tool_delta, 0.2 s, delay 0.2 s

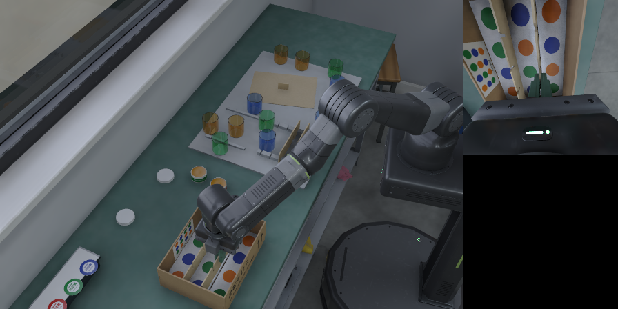R -46 1166 744, 0 100 1, 90 0 -44, 2. Base. Camera 2066, -1 72 69, 100 1 0

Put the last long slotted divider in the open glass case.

R500500527500500500498 B500500500
